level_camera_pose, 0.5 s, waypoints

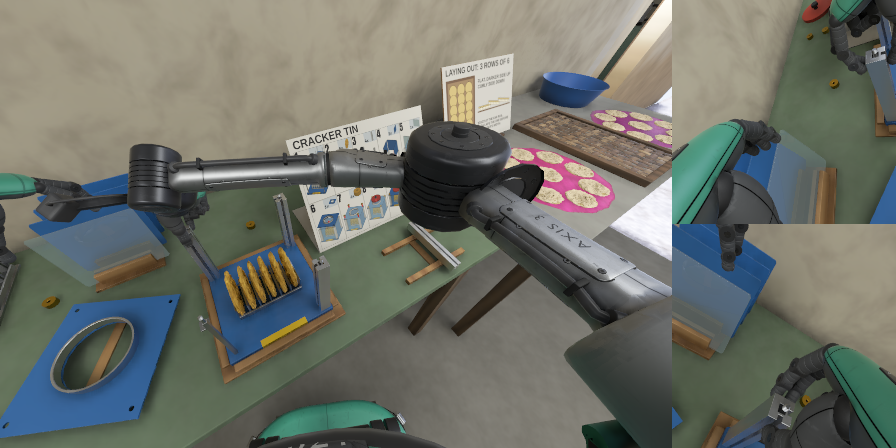R -288 363 305, -10 99 -3, -48 -2 88, 25, tips 17 26 125, 24 65 125, 7 66 125, -10 43 57, -21 39 53. L -489 323 276, 0 100 0, -40 0 -92, 96, tips 15 18 120, 21 -111 121, 4 -112 122, -12 -113 118, -28 -110 98. Base. Head -7 42. Camera 546, 1 74 67, 100 -1 0
R428591326490599497452498588025t500500500i500500500m500500500r500500500l500500500 L378581319500600500460500408096t500500500i500500500m500500500r500500500l500500500 B500500500 E500500

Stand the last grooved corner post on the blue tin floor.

R428589326490599497452497588032t499497500i499505500m500503500r500498506l500500504 L378580319500600500461500408096l499500500 E500499
